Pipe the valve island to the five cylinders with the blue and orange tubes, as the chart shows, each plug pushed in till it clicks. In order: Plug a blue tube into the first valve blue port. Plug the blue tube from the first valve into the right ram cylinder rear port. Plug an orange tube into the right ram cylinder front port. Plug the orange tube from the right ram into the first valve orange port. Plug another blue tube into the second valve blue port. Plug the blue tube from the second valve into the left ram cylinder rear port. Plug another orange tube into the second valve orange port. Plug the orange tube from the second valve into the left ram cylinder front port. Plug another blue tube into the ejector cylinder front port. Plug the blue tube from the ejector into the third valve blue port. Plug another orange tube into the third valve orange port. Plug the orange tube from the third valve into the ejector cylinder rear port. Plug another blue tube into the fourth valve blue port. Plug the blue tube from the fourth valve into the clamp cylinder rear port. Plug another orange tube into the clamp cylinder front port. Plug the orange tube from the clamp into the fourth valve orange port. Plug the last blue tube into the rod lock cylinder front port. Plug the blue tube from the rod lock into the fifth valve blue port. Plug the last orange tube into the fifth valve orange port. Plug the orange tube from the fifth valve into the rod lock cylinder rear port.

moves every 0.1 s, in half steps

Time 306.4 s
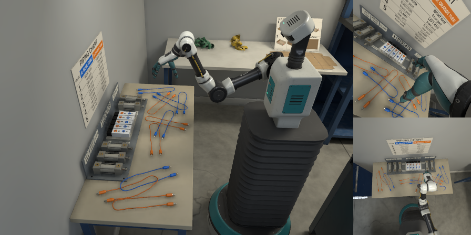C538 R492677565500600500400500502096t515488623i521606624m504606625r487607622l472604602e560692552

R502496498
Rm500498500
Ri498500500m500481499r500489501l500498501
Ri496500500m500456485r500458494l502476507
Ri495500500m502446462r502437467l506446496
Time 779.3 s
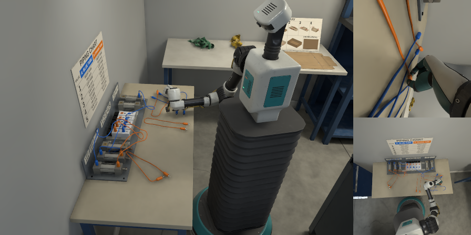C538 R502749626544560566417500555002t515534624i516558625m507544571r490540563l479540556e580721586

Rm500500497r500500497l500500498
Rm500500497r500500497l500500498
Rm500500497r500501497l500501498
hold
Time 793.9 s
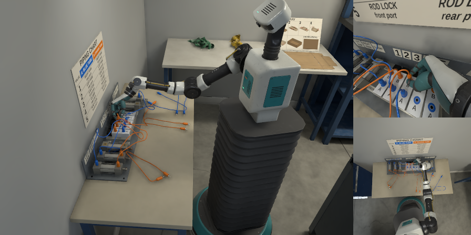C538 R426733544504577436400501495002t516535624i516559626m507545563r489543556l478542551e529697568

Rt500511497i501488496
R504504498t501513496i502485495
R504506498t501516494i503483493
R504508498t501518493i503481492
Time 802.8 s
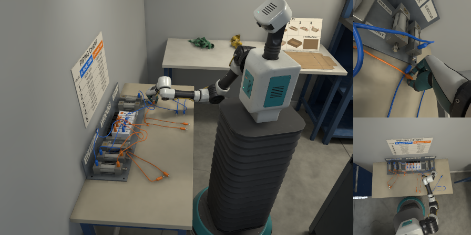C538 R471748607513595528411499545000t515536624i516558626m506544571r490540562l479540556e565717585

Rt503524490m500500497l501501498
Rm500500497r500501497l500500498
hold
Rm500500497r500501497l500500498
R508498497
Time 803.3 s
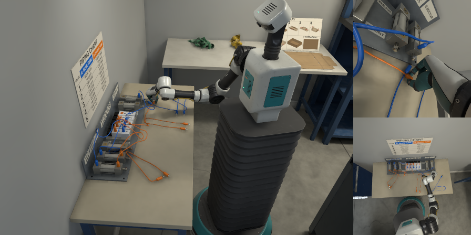C538 R471748607513595528411499545000t515536624i516558626m506544567r490541558l479540553e565717585

R518482498500502500500m500500497r500501498l500501498
R534472502500508500500
R555468504500516500500t502518494i503480492m500501497r500501499
R569482504500522500500t502515495i503482493r500501499l500501499
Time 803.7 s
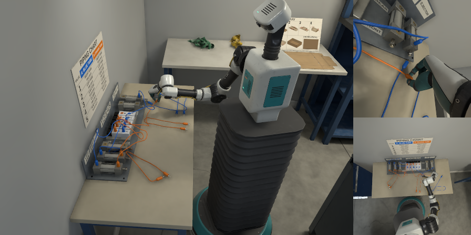C538 R477744607514595527413499550001t515535624i516558626m507545564r490542557l478541551e569717588

R573500502502522500500t502518494i503480492
R559514502502518500500t503521492i504478491
R536520500t503523491i505476490
R518514500t501512496i502487496
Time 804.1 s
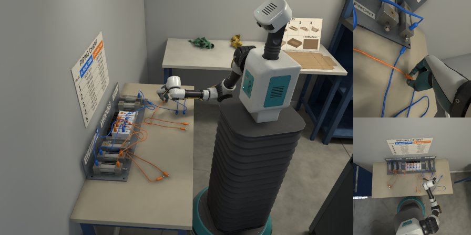C538 R489746608517595526420498560002t515535624i516558626m507545562r490543556l478542551e578718590

R508506499t500499500i500501500
Rt500498500i500502500
Rt500496500i500504500
Rt500491500i499510499m500500502r500499502l500499502
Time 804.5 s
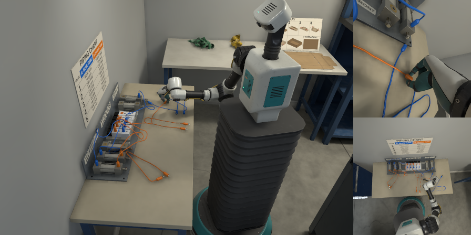C538 R490747608517595526420498560006t515532625i516560626m507545562r490543556l478542551e579719591

Ri499508499m500497504r500497503
Rt500497500i499504499m500499505r500498506l501498505
Rm500498505r500499504l501497504
Ri500499500m500500507r500500503l501499505
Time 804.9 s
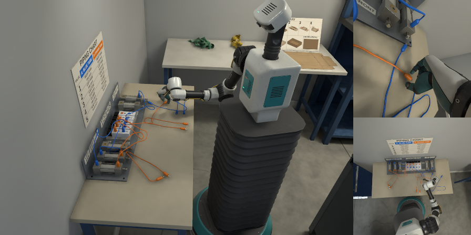C538 R490747608517595526420499560015t515526625i515568625m507543568r490540561l478539555e579719591

Rr500500502l500500504
Rr500500502
Rm499501502r500500502
Rr500500502
Rr500500502
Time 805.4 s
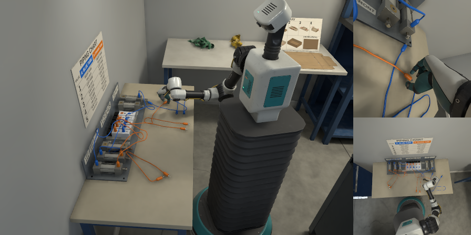C538 R490747608517595526420498560014t515526625i515567626m506543574r490540565l478539559e579719591

R500494496506500495500m500500501
R497492494511500491500
R495492492518500484500
R495492492526498479500
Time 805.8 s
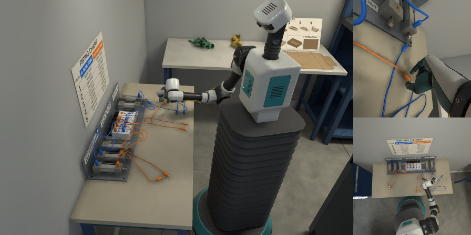C538 R489746608525591534420499560014t515526625i515567626m506543574r490540566l478539559e576720586

R495494491530498477500
R495496491532498478500
R495498491530498479500
R495498491530498477500
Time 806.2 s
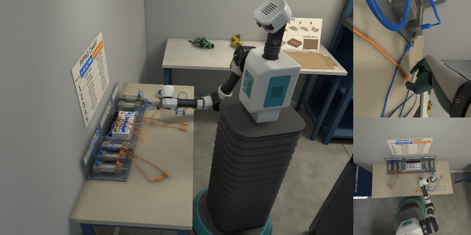C538 R489745607537577552419500559014t515526625i515567626m506543574r490540566l478539559e569722573

R495500492530498479500
R497502492528498481500
R497504494520500484500
R499502494513500491500
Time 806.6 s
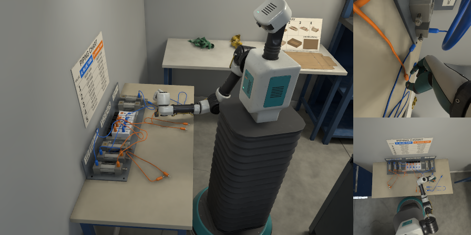C538 R488746606546562563419501558014t515526625i515567626m506543574r490540566l478539559e565722566

R502500498508500495500
R502498498
hold
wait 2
R502500500
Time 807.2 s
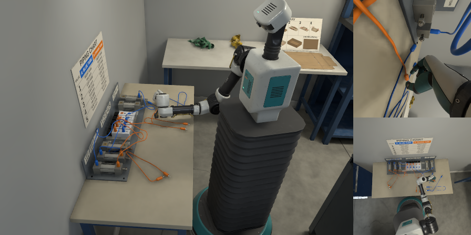C538 R488746606547560565419500558014t515526625i515567626m506543574r490540566l478539559e564722565

R502504500
R504506502
R502506500500498500500
R502504500
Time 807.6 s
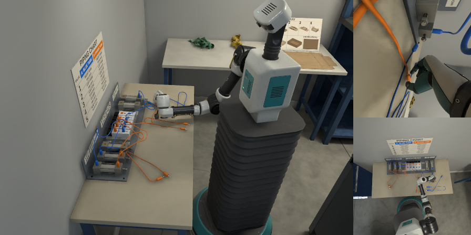C538 R488747606546560565418501558014t515526625i515567626m506543574r490540566l478539559e564722565

hold
R502502500
R502506498
hold
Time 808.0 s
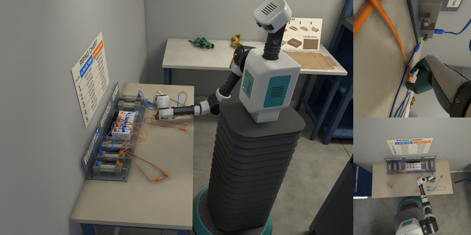C538 R488749606546560565418500557014t514527624i515567626m506543574r490540566l478539559e565722565

R502500498
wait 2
R502498500
R502496500t501506500i501494500
hold
R502496498i501494500
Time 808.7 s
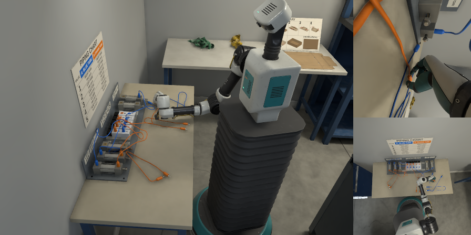C538 R488749606546560565418500557008t515531625i515564626m506543574r490540566l478539559e565722565

Rt500505500i501493500
Ri501493500
Rt500505500i501492500
Rt501505498i501492497
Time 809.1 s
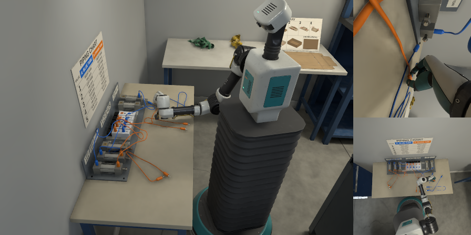C538 R488748606546560565418500557003t515534625i516560627m506543574r490540566l478539559e565722565

Rt502514495i503484494m500500497r500500498l501500498
Rt503522491i504478490r500500497
Rt502519493i503482492m500500497r500500497l501500497
Rt502520492i503479491m500500497r500500497
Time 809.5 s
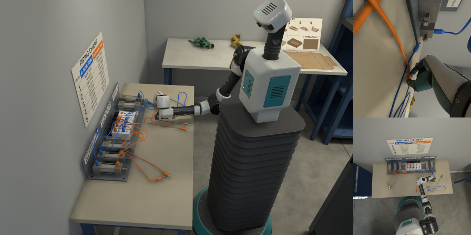C538 R488748606546560565418500557001t515535624i516558626m506544572r490540563l479540557e565722565

Rt502518493i503482492m500500497r500500497l501500498
Rt501510497i502489496m500500497r500500497l500500498
Rm500500497r500500497l500500498
Rm500500497l500500498
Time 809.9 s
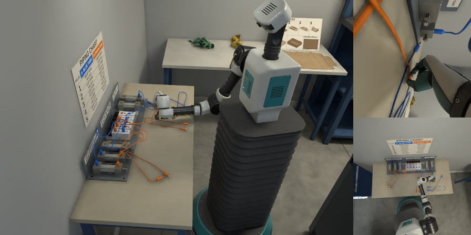C538 R488749606546560565418500557002t515535624i516558626m506544568r490540560l479540554e565722565

Rm500500497r500501498l500501498
R502492498
R504480498m500500497r499501498l500501498
R509458495
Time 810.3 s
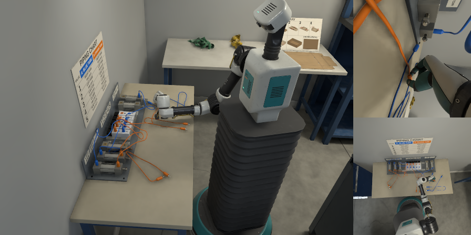C538 R488747606546560565418501557002t515534624i516558626m506544565r490541557l479541552e565722565

R513432492
R517412486m500501499r500502499l500501499
R516400478
R513396472t502513496i502488496
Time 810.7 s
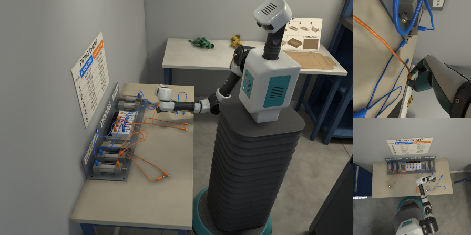C538 R491732604546560565418500557002t515534624i516558626m506545563r490542556l478542551e564722565

R509396469
R497396470t502515495i502485495
R485396475t502512496i502487496
R472398481t502511496i502489496
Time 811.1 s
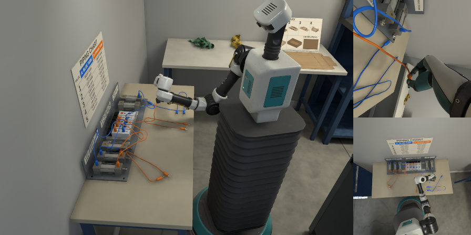C538 R490712599546560565418500557002t515535624i516558626m506545563r490543556l478542550e556719560

R460400486500500500500
R453404489t501511497
R445406492
R437420497494498505500
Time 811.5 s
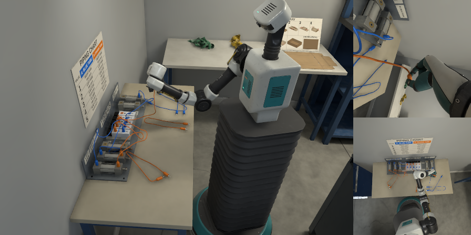C538 R481693596546560565418501557002t516534624i516558626m506545563r490543556l478542550e540709557

R426440502487498511500
R422464509478498517500
R429484514470498521500t501514495i502487495
R441498515466498524500t501516494i502485494
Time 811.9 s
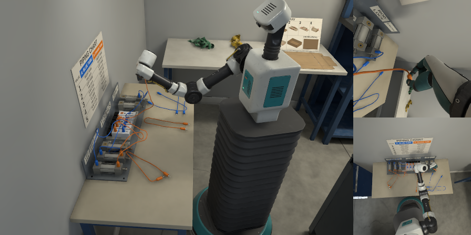C538 R465686598539573556417501556002t516534624i516558625m506545563r490543556l478542550e528697558

R451502513467498526500t502519493i503482493
R457504513466498524500t502520492i504480492
R459504513466498524500t502523491i504478491
R461506512466500524500i503476490
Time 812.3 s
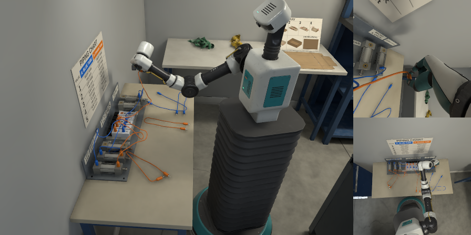C538 R455688600526589538417501555001t515536624i519558626m506545563r490543556l478542550e525692565

R463506512467500526500t504523491i501476489
R463504512465500526500
R465506512464498524500
R467506512466498524500
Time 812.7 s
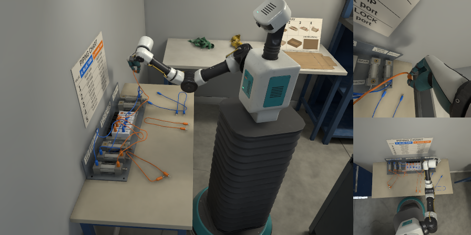C538 R446690602510598515417500555001t513535624i517558626m506545563r490543556l478542550e525690575

R467510512466500524500
R467512512466500524500t506523491
R467514512466500524500
R469518511466500524500
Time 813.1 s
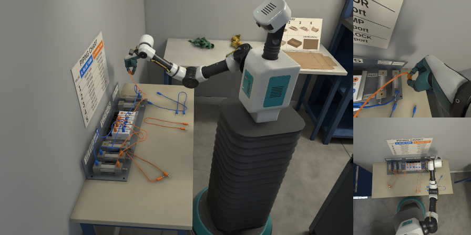C538 R439693604494600492417500555001t514535624i517558626m506545563r490543556l478542550e528690585

R471524511466500524500
R471532513466498524500
R471538513466498524500t506524490i503477490
R473548513464500524500
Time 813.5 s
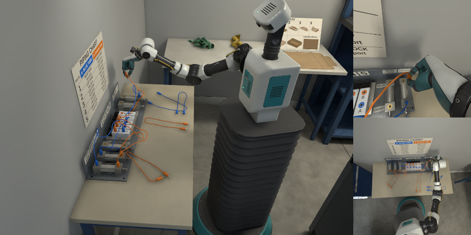C538 R432700605480593469416500554001t515535624i517558626m506545563r490543556l478542550e534691595

R473560513464500524500
R475574513470500521500
R477586511480500516500
R483590508487500509500
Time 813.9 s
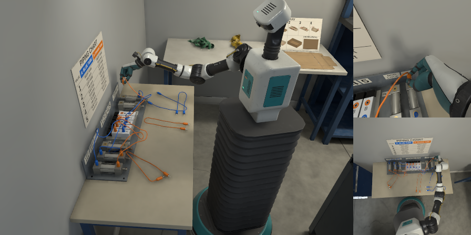C538 R426713607468581451416500554001t517536624i518558626m506545563r490543556l478542550e539693598

R488584503
R494564501
R500542498
R502520500
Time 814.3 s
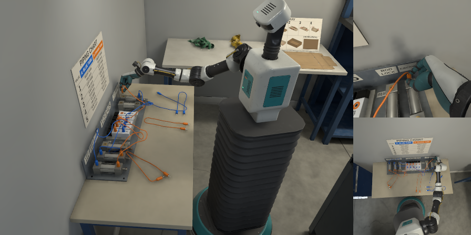C538 R423727608467579449416500554001t517536624i518558626m506545563r490543556l478542550e538694595

Rt503516494i501483493
Rt503510497i500489496
hold
Rt502511497
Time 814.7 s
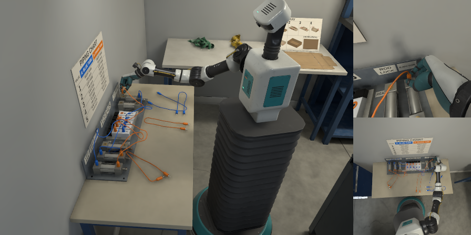C538 R423729608467579449416500554002t518534624i516558626m506545563r490543556l478542550e538695595

Rt500511496i501490496
hold
hold
R506494497
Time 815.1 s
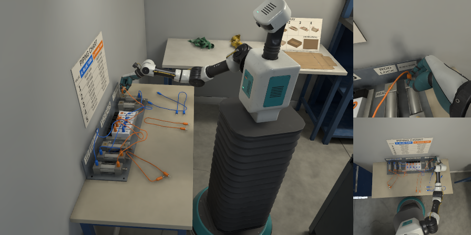C538 R423729608467579449416500554002t518534624i516558625m506545563r490543556l478542550e538695595

hold
hold
hold
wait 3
Rt500511497
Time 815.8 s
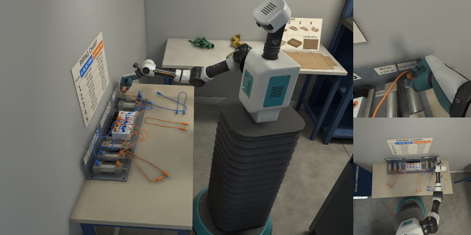C538 R424729608467579449416500554002t518535624i516558625m506545563r490543556l478542550e538695595

hold
hold
hold
hold
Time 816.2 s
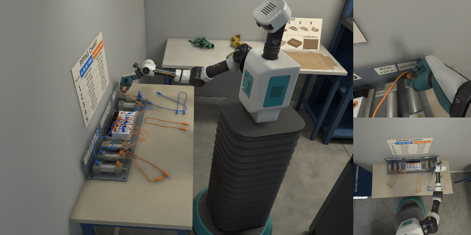C538 R424729608467579449416500554002t517534624i516558625m506545563r490543556l478542550e538695595

hold
Rt500512497
hold
hold
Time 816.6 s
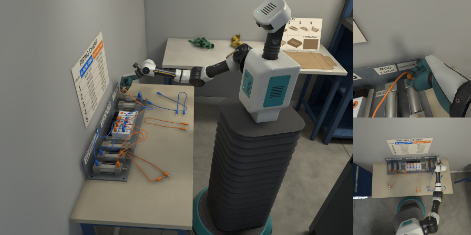C538 R424729608467579449416500554002t516535625i516558625m506545563r490543556l478542550e538695595

hold
hold
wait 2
Rt500511496i502489497
hold
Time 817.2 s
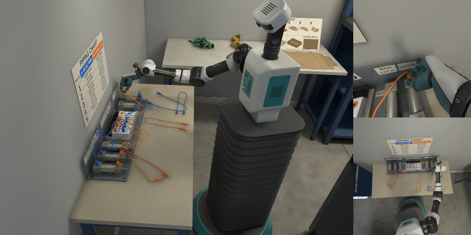C538 R424729608467579449416500554002t516535625i516559625m506545563r490543556l478542550e538695595

hold
hold
hold
hold
